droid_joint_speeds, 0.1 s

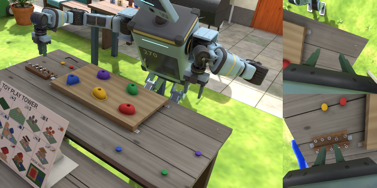R joints 117 75 -73 81 87 -102 10, 493 -564 920, 0 0 -100, 8 100 0, 26. L joints 118 74 -66 129 102 -106 57, 380 336 955, 0 0 -100, 0 100 0, 62. Torso joints 336. Base. Camera 1549 665 1684, -75 -39 -54, -51 85 9

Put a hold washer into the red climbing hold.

[-0.47, -0.11, -0.09, 0.10, -0.04, 0.54, 0.20, 0.77, 0.00, -0.02, 0.00, -0.01, -0.01, -0.01, 0.00, 0.44, 0.000, 0.000, 0.000, 0.00]
